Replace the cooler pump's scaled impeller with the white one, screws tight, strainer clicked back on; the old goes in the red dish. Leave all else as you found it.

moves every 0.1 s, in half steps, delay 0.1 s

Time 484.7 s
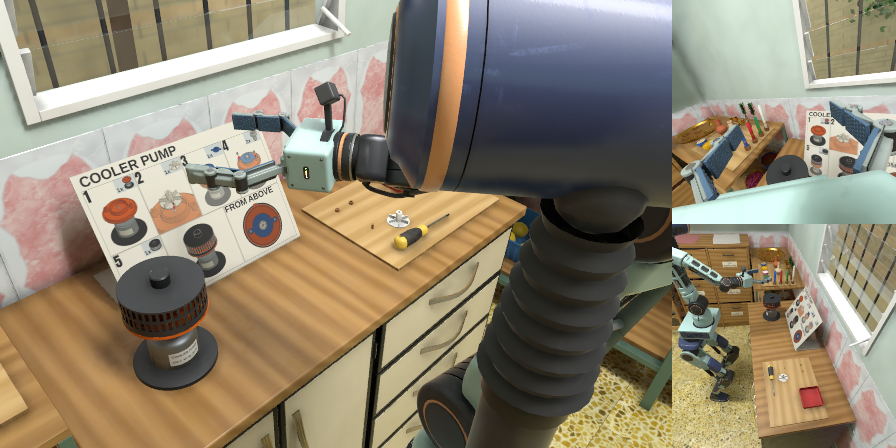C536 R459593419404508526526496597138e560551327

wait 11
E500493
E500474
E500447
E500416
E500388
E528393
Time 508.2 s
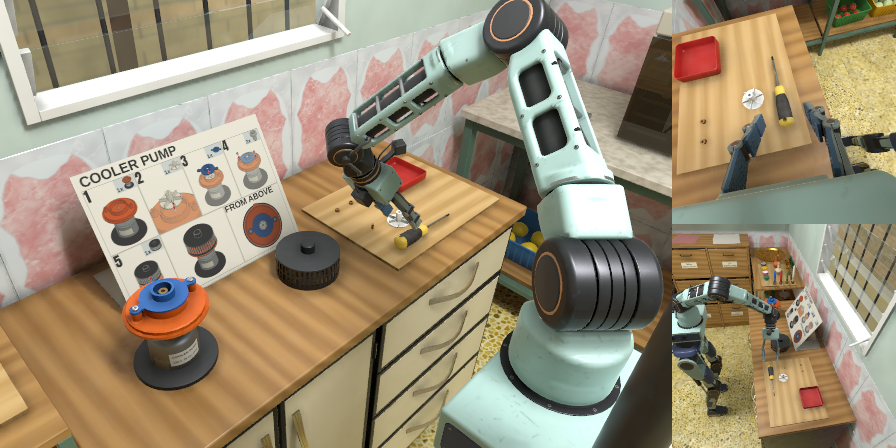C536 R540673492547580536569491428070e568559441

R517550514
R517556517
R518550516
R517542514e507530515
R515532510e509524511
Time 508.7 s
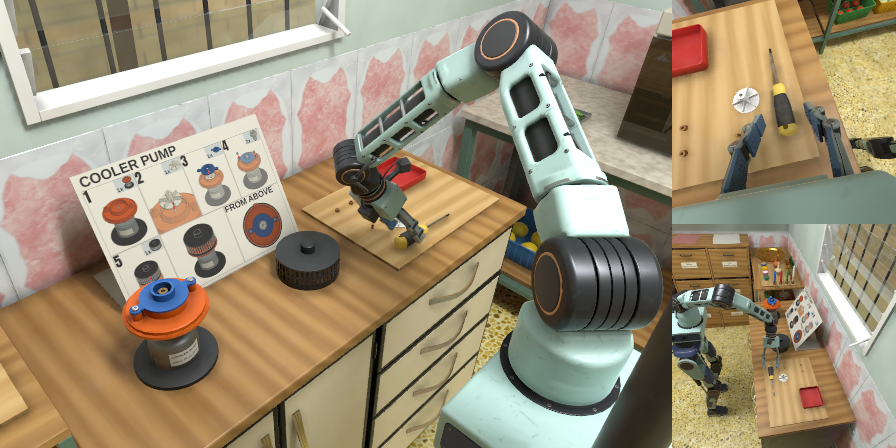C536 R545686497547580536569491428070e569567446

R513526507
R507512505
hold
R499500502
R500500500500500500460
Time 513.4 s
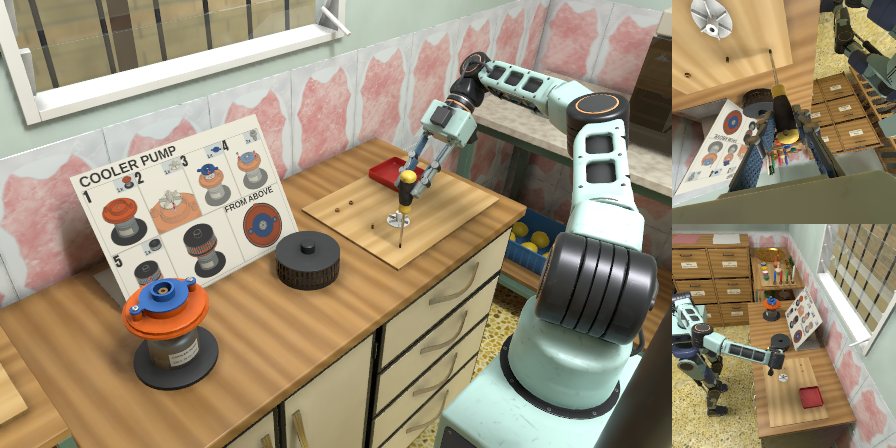C536 R544653495451573452570500429032e610592446

R502518501530502468500
R500518503533500464500
R503520502533500464500
R502520501532500466500
R502522501530500468500
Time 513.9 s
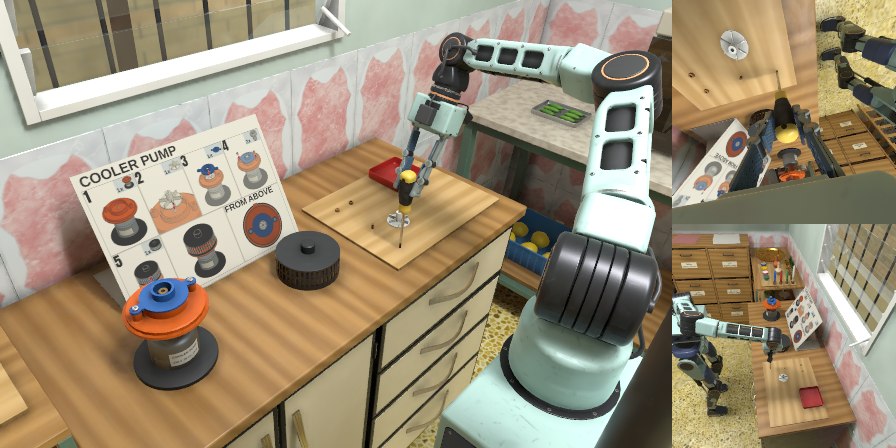C536 R543652494474593475570500428032e611572440

R502522501527500470500
R502522501524500473500
R503522500520500475500e478466489
R503522500516500482500
R504522501509500487500
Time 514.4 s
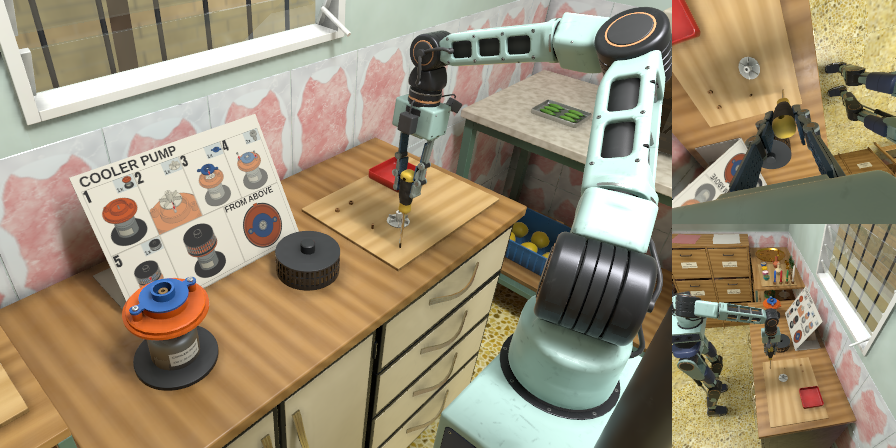C536 R542652494496600497570501428031e606560436

hold
hold
hold
R503500500
R496478495501502496500
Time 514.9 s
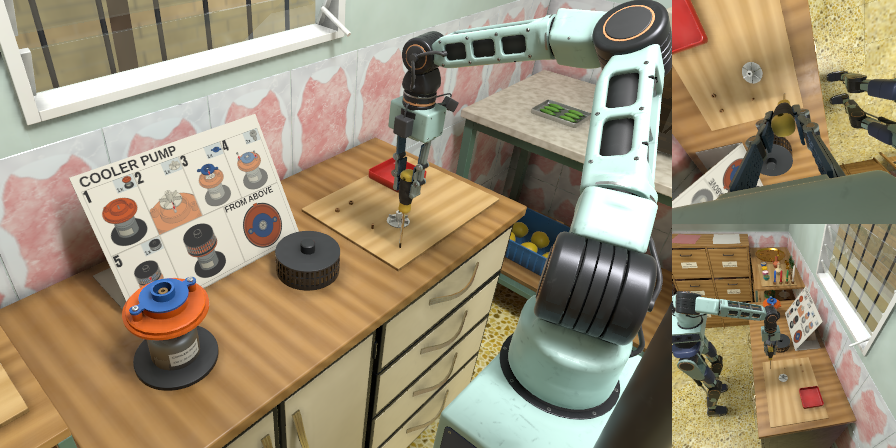C536 R542652494498600500570501428031e605559435

R472464480
R448460463500504500500
R429466452500506500500
R416466445500506500500e457474494
R411466442500506500500e455478495
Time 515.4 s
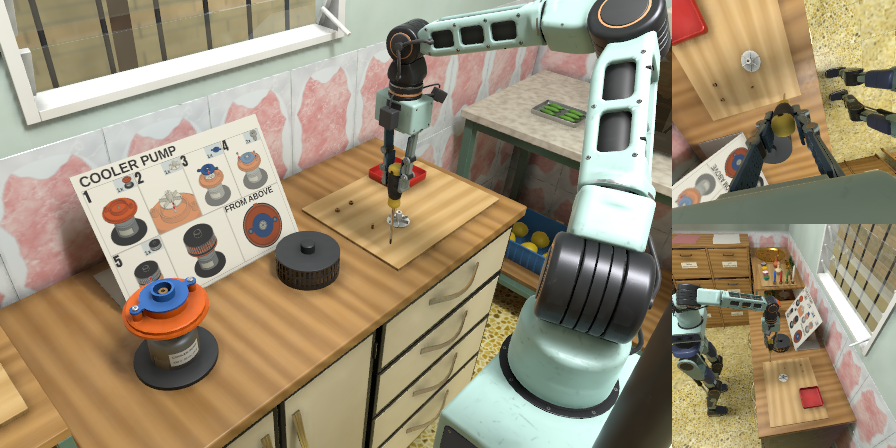C536 R531644485500600500567500426031e597551432

R410466440499506502500e452478495
R411464442499506502500e450478494
R410464440499506502500e446480493
R411466442500506500500e443484494
R411464442500506500500e441486493
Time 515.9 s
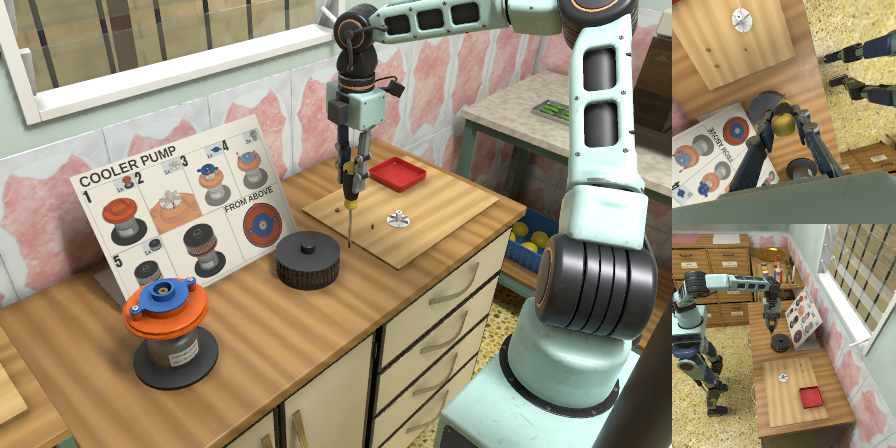C536 R507634469500600500563500422031e582545430

R413464443500506500500e441488493
R413466440499506502500e438492490
R411466442499506502500e437494489
R411466442500506500500e434498490
R411464442502506501500
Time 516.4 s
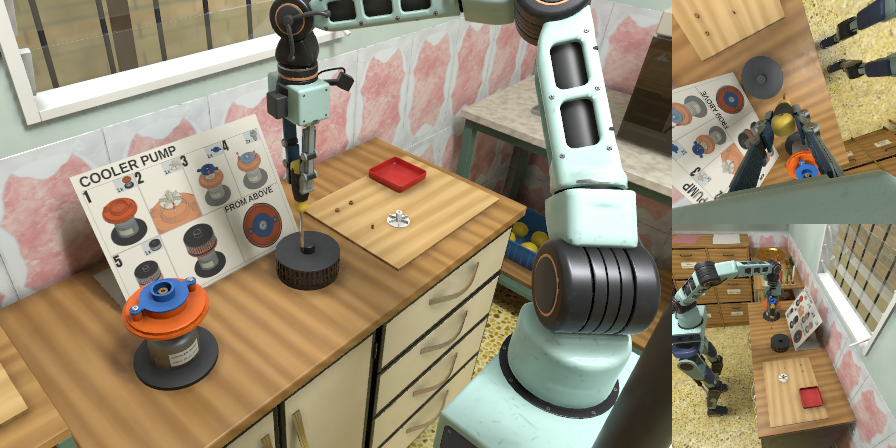C536 R483625452501600500558499419031e564543428

R411466442500506503500
R411464442499506502500
R411466442499508502500
R410466440
R411466439502506501500
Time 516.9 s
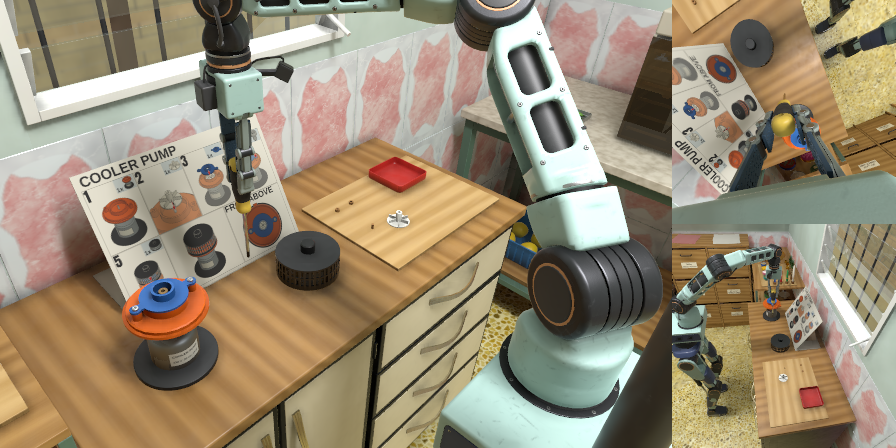C536 R459615436500600499553499415031e544545422

R419476445502506501500
R429492452502506501500e433526477
R452508468
R473520483
R491516496
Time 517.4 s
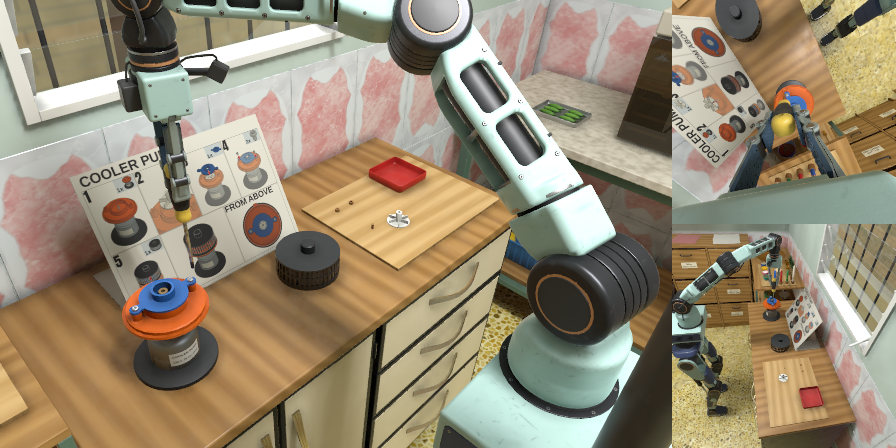C536 R441613423501600500549500413031e528551416

hold
hold
hold
R503500495
R507504493
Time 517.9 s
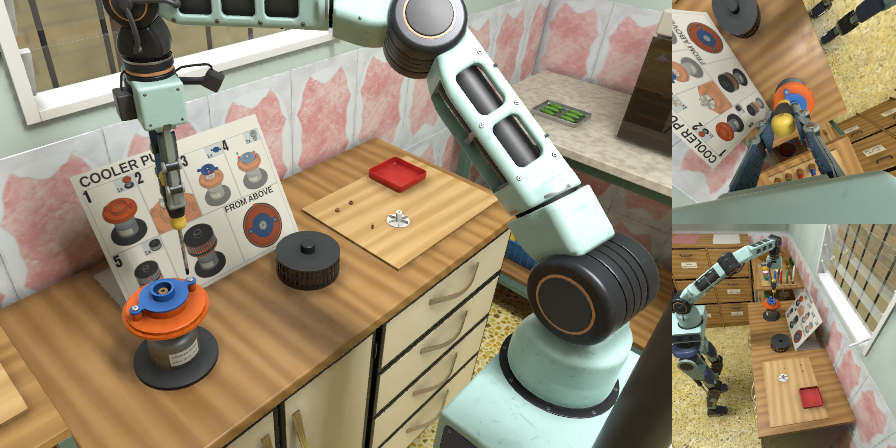C536 R441614423500600500549500413031e529550417

R506512495
R501518498500494500500
R498514499498456499500
R498512499500414500500
R498510499500394500500
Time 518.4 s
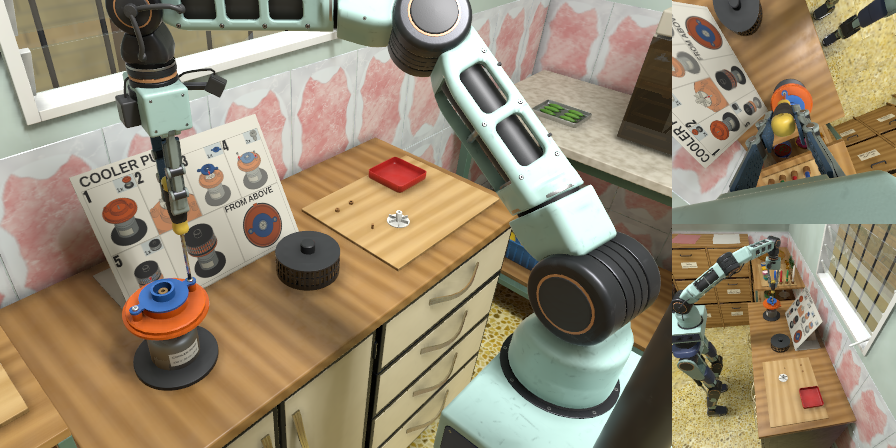C536 R442616422500600500568500426031e529551418

R497510498500392497500
R497510498500390497500e498526520
R500510497500392500500e501524523
R501510498497390500500e504522522
R500510500498388499500e500522520
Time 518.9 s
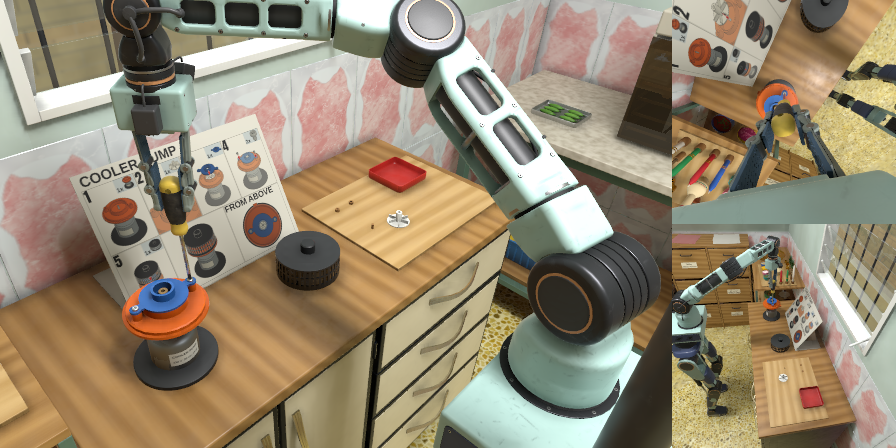C536 R442616421500600501598500517031e529556423

R498510499498390499500e502522518
R498510499498392499500e501522516
R500510500497390500500e502522518
R500510500497390500500e503522520
R500510500497390500500e503522520
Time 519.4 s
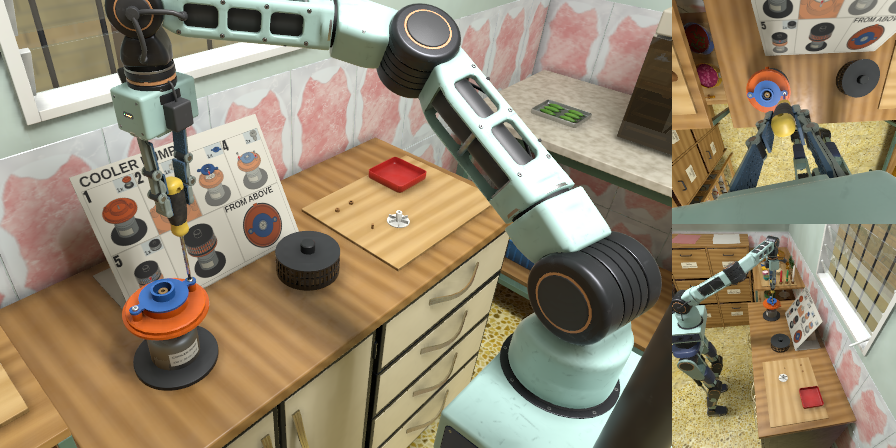C536 R442616421501600501537499593031e528561426

R500510500497388500500e502524518
R500510500497390500500e500524517
R500510500497388500500
R500510500496390499500
R499510502497388498500
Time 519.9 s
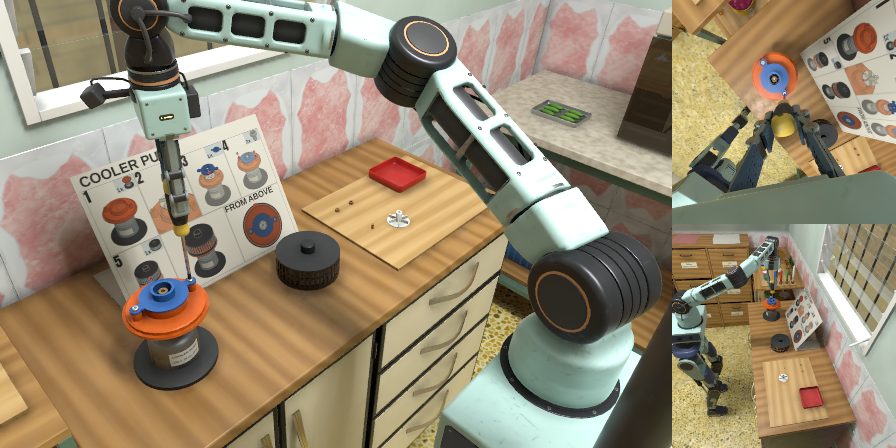C536 R443616421500600501440499580031e528566429

R497510500497390498500
R499510502497392498500e501508506
R499510502496390499500e503508507
R497510500496388499500
R497508500497390498500e499504502
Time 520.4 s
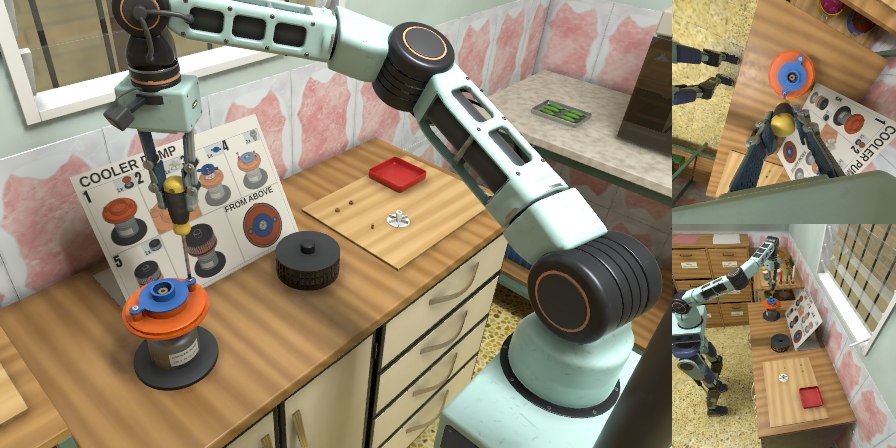C536 R443616422500600501400500491031e528568430

R496508499497400498500e501498498
R498508499498434499500e500504503
R500508497498476499500e500506503
R498508499
hold
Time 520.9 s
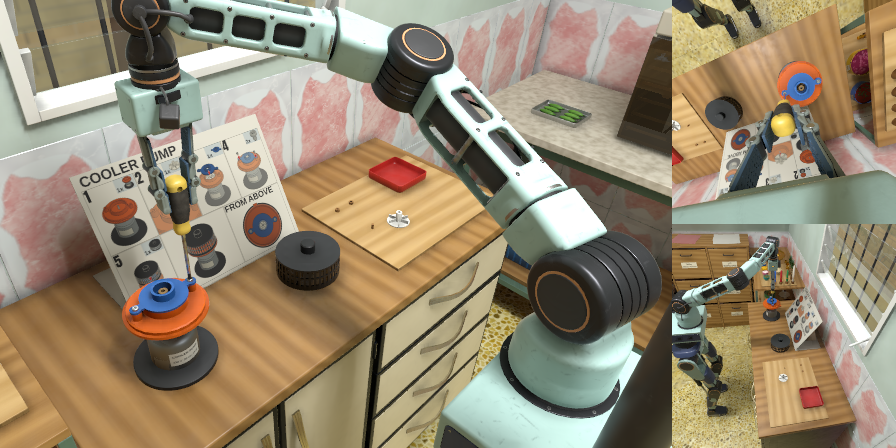C536 R443616423500600501423501437031e528567429

R498506499
R498500499
R498492499497508500500
R501490498497544500500
R502494497499584502500
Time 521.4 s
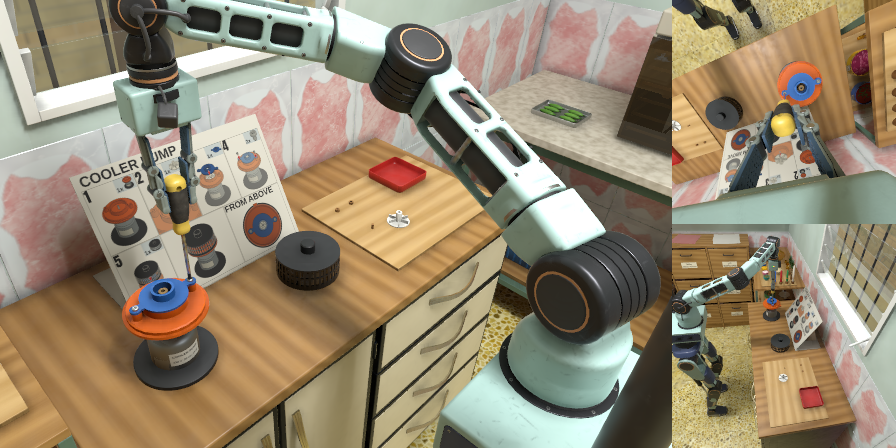C536 R442615422500600500418500442031e527566428

R503500500500604503500
R501500498500608503500
R501498498499610502500
R500498497499608502500
R500500497500610500500e500488490
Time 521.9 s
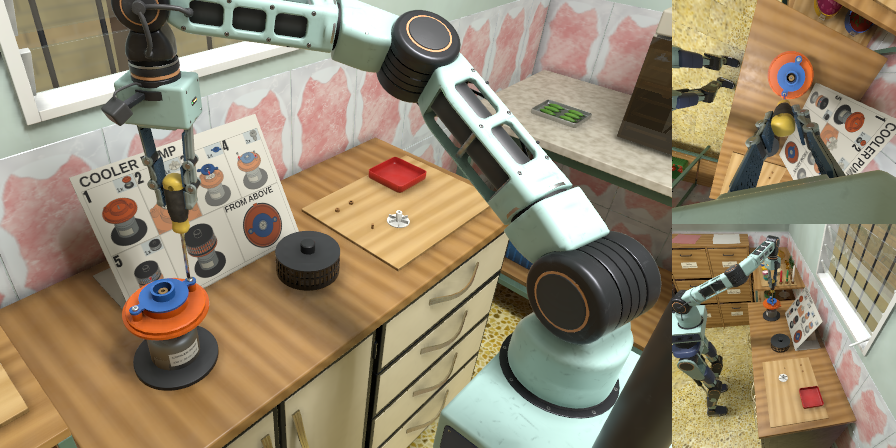C536 R443614422500600500406500534031e529561426

R500500497500608500500
R498500499499608502500
R498498499500608503500
R498498499500606500500
R497498498500608500500
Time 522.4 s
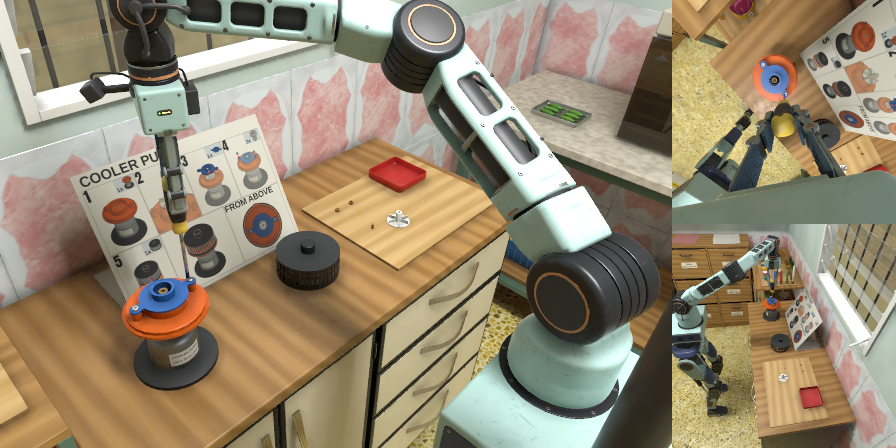C536 R442614421500600500480500598031e530556423

R496498499500608503500
R497500500500610503500
R499500502499608502500
R498500503500610500500
R499498502500608500500e497488488
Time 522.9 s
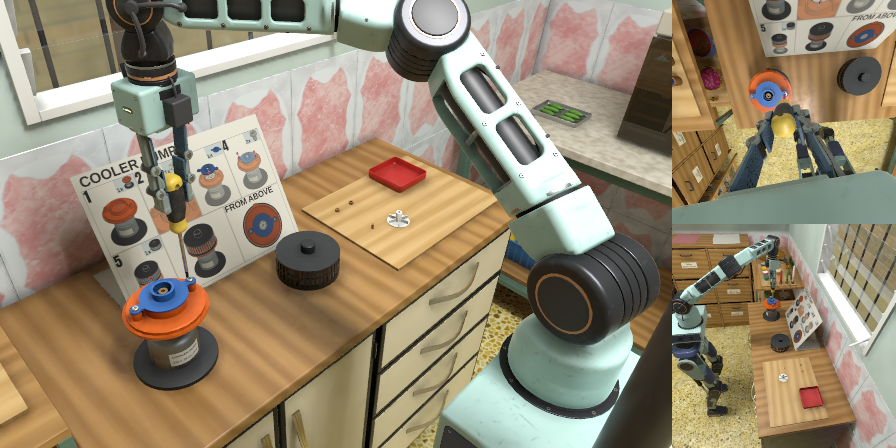C536 R442615421500600500573500568031e529551418

R499498502500608500500
R500498503499608502500
R499500502500606503500
R500498503502608501500
R500498503500610500500
